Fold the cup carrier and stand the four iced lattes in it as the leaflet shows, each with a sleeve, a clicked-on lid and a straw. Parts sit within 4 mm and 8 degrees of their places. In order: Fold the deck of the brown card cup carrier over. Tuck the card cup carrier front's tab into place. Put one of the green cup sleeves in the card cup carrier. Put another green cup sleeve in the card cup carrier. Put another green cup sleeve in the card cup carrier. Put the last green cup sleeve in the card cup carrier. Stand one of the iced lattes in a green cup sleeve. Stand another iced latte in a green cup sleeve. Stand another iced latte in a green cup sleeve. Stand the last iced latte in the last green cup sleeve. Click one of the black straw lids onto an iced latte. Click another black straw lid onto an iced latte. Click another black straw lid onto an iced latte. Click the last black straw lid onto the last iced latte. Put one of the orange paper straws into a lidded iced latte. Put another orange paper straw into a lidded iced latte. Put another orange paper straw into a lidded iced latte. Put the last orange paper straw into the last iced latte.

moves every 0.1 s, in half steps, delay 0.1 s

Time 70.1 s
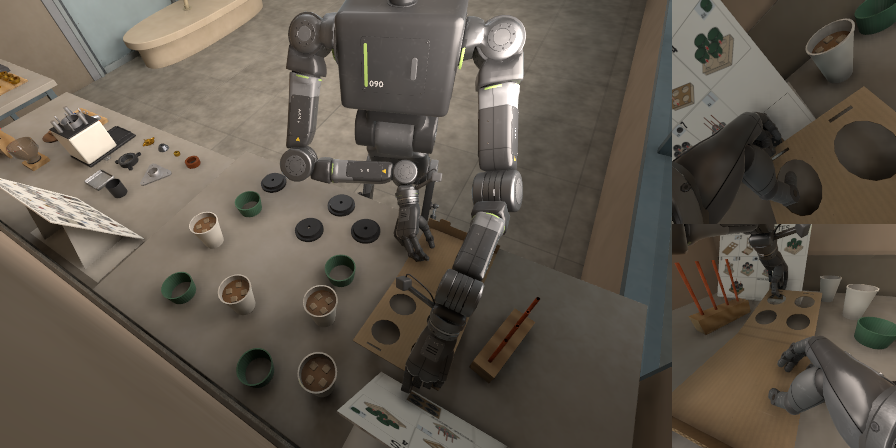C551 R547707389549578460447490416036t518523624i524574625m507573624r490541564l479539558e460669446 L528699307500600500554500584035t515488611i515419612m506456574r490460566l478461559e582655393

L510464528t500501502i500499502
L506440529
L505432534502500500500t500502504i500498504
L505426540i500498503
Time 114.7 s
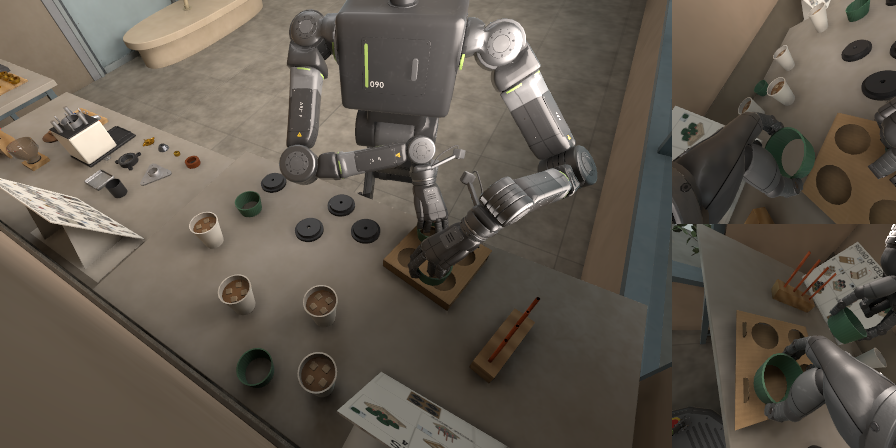C551 R551694399500600500523500403072t515503624i524590625m506590625r490541564l479539558e465652424 L542673356500600500597500523071t515495624i524409625m506409626r490459565l479461558e624652403

Rt500498500i500503500m500502500
Rt500497500i500504500m500503500
Rt500495500i500505500m500505500
Rt500494500i500506500m500507500r500500501l500500501
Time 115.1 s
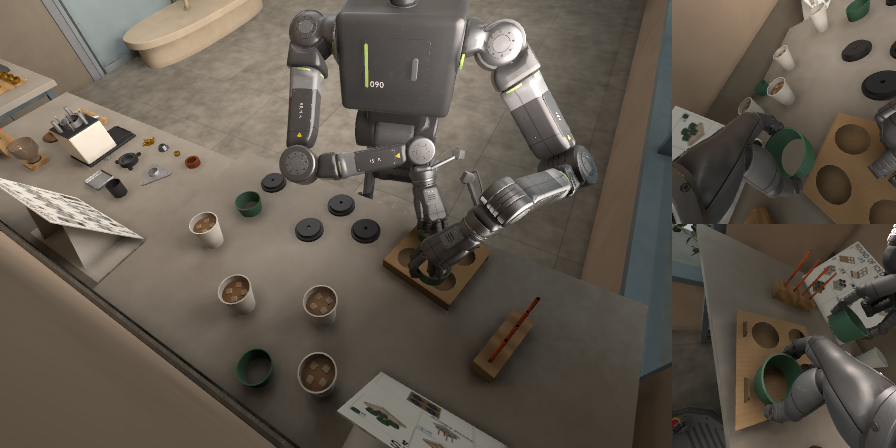C551 R551694398500600500523500403076t515501624i524592625m506592625r490541564l479539558e465652424 L542673356500600500597500523071t515495624i524409625m506409626r490459565l479461558e624652403

hold
Rr500500501l500500501
R498496502l500500501
R498478502r500500501
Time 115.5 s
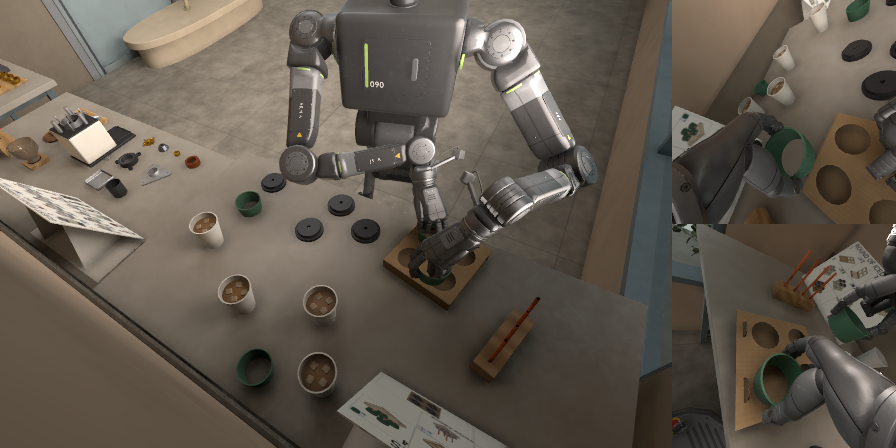C551 R551694398500600500523500403088t515495624i524598625m506598626r490541565l479539559e465652424 L542673356500600500597500523071t515495624i524409625m506409626r490459565l479461558e624652403

R498456502t500499500i499501500m500501500
R492446500t500495500i499505500m500505500
R479454496
R452468486i500503500e457476493 L511498514
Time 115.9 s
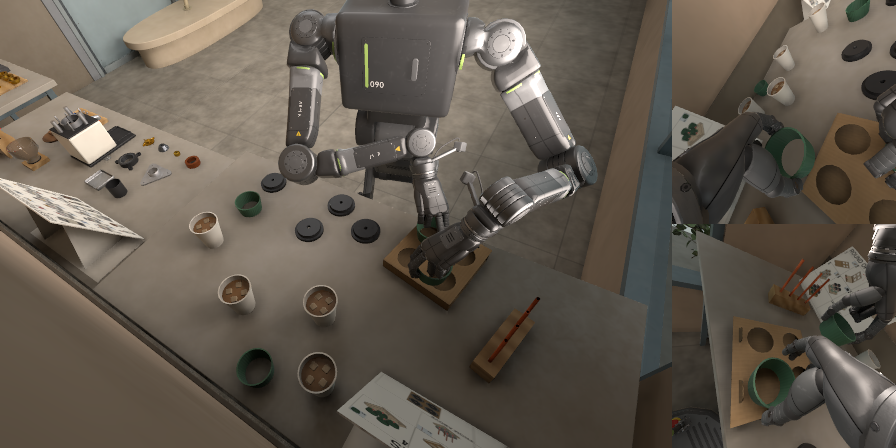C551 R550687398500600500523500403095t515492624i523602625m506601626r490541566l479539560e465651422 L542673356500600500597500523071t515495624i524409625m506409626r490459565l479461558e624652403

R425480477 L527498529
R401486470 L548500549
R389490469 L561502562
R384492468e392468532 L571504572
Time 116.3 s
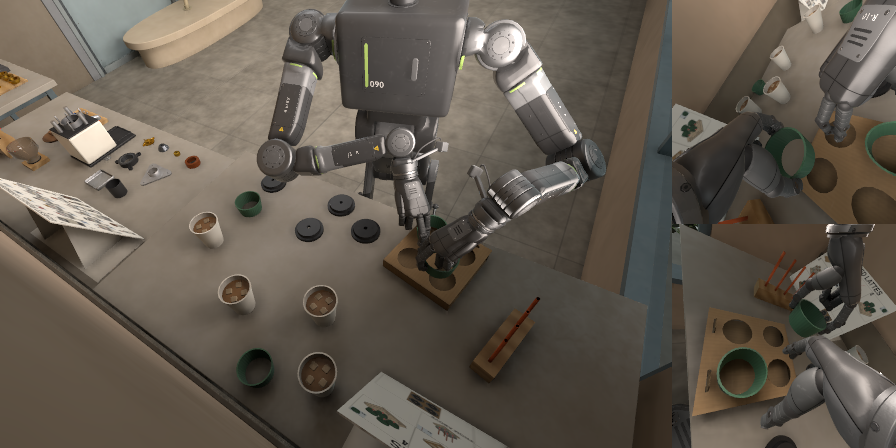C551 R535683393500600500523500403096t515490624i524603625m506603626r490541566l479539560e453646423 L549674362500600500597500524071t515495624i524409625m506409626r490459565l479461558e629651408

R386496468e398464537 L576506573
R386496466e401462544 L573512570e583454578
R386498466e409462551 L565518562e570450575
R385498470 L547524547502502498500
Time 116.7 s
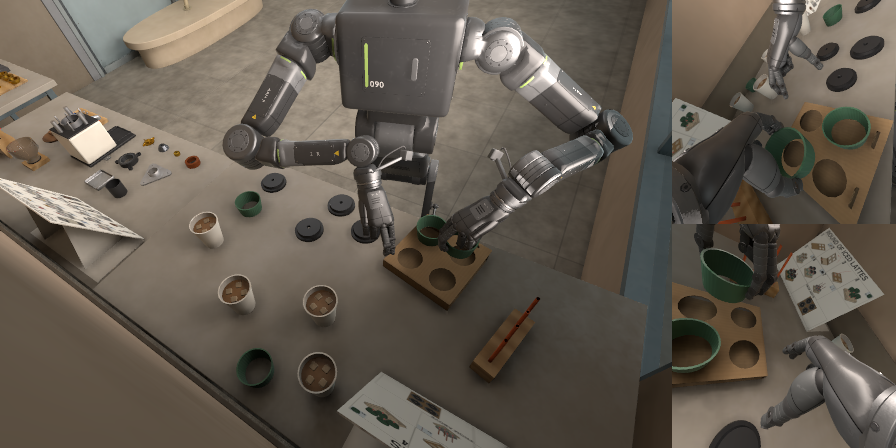C551 R513683387500600500523500403096t515490624i524603625m506603626r490541566l479539560e432640430 L563676376500600499597500524071t515495624i524409625m506409626r490459565l479461558e647643422

R379500473 L532526532
R377500482 L514520515
R379500492
R380498504
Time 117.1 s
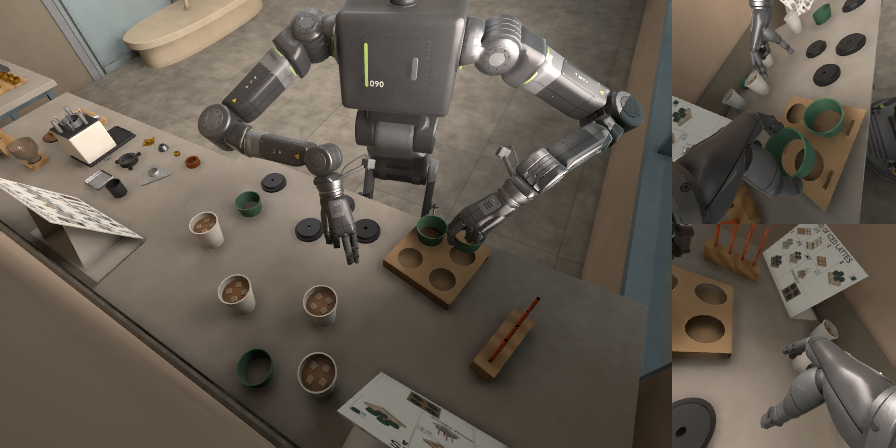C551 R490683382500600500523500403096t515490624i524603625m506603626r490541566l479539560e416633443 L569680382500600500597500523071t515495624i524409625m506409626r490459565l479461558e654637431

R383498516e439452585
R384498530
R386500541
R391500555
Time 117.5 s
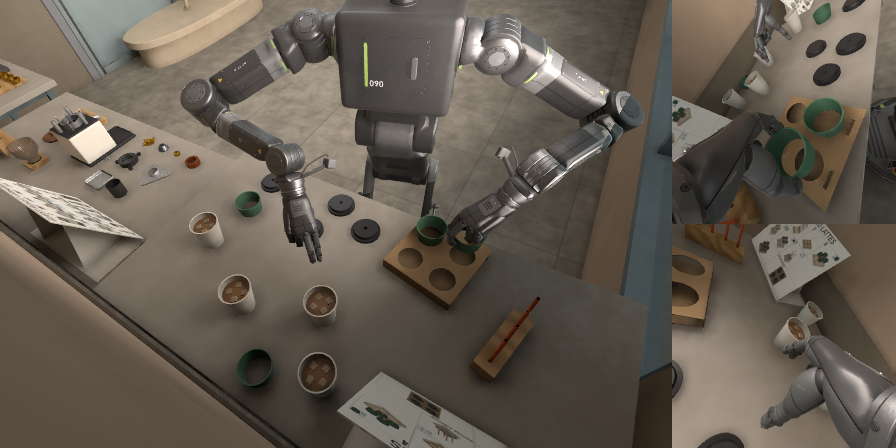C551 R467683386500600500523500403096t515490624i524603625m506603626r490541566l479539560e404624459 L569680381501600500597499523071t515495624i524409625m506409626r490459565l479461558e654637431

R399498563
R408498574
R411500581500500502500
R419500587
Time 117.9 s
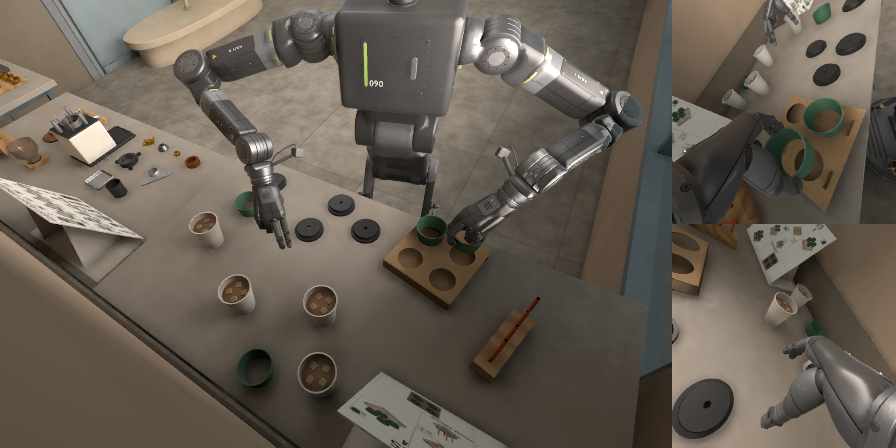C551 R448683399500600500523500403096t515490624i524603625m506603626r490541566l479539560e397615481 L569680382501600500597499523071t515495624i524409625m506409626r490459565l479461558e654637431

R422500591
R426502592
R426504594
R428508592
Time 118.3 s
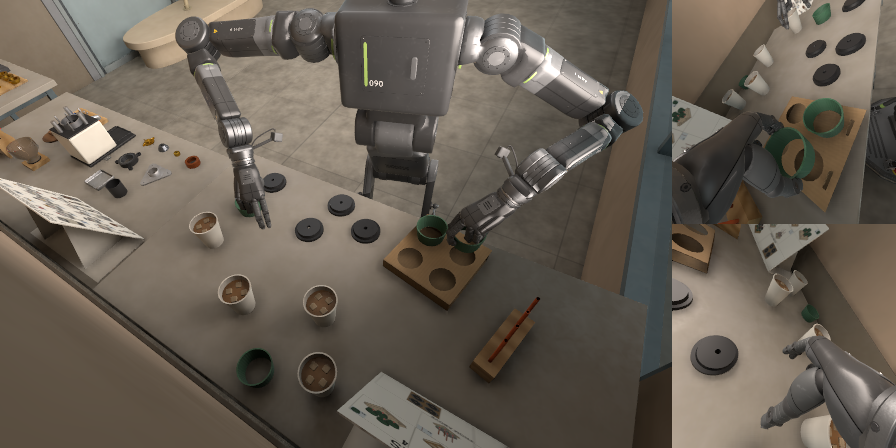C551 R433683416499600500523500403096t515490624i524603625m506603626r490541566l479539560e398603502 L569680382501600500597499523071t515495624i524409625m506409626r490459565l479461558e654637431

R428510592e529446576
R431518587e527454560
R434526580e522460546
R450534562
